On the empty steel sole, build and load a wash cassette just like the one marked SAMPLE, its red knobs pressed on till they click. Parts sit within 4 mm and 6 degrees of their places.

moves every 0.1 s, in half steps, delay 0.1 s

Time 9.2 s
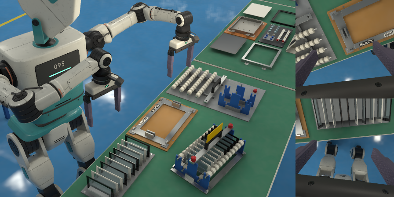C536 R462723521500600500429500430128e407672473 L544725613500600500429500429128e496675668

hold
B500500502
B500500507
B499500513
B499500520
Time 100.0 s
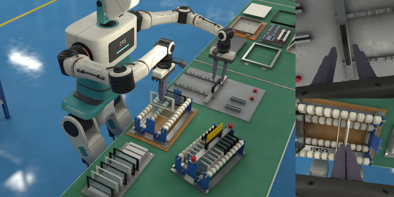C536 R522740576500600500448500414001e480674514 L603760650500600500414500551037e554694708

hold
hold
R500518500
R500538500
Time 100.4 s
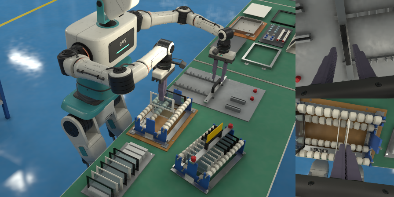C536 R522741576500600500448500414001e480674514 L603760650500600500414500551037e554694708

R500552500e504522500
R500556500e505524501
R500552500e502520499
R500542500e502522499
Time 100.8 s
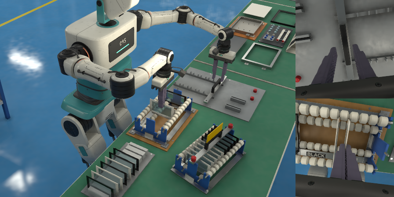C536 R522752576500600500448500414001e481678514 L603760650500600500414500551037e554693708

R502528499e503518501
R500518500e499506498
R500510500e500502500 Le502496499
hold
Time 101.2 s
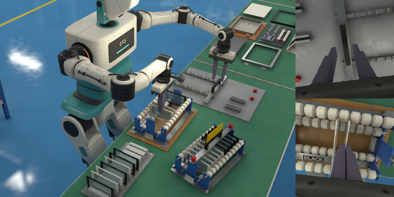C536 R522758576500600500448500414001e481682514 L603761650500600500414500551037e554694708

hold
hold
hold
R500500500500500500514
hold
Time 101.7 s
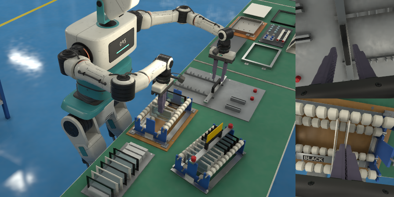C536 R522758576500600500448500414001e481682514 L603760650500600500414500551037e554693708

hold
hold
hold
hold
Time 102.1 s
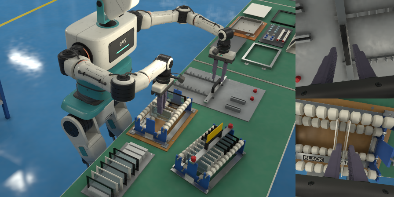C536 R522758576500600500448500414015e481682514 L603760650500600500414500551037e554693708

hold
R500474500
R499446498
R494436490
